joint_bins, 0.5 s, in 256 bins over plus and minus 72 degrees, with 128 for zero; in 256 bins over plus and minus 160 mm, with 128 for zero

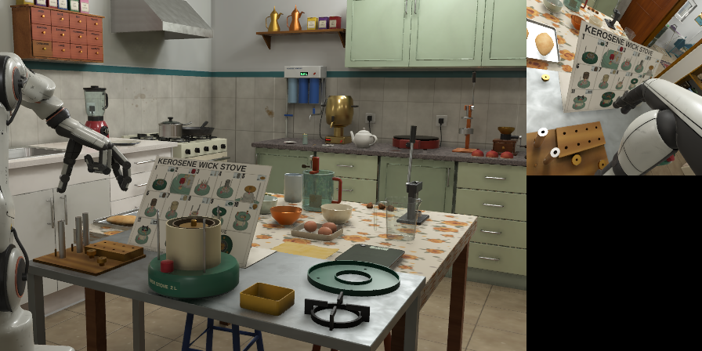R joints -15 9 88 -66 93 60, 628 22 215, 1 -1 -100, 41 -91 1, 136, tips 22 -16 175, 34 148 177, 9 149 178, -14 57 94, -31 55 85. Torso joints 359. Base. Camera -844 -562 483, 99 8 -15, 8 -100 1

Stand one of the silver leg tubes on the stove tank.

118 145 110 124 138 133 255 128 128 128 128 128 128 128 128 128 128 128 128 128 128 128 128 128 128 128
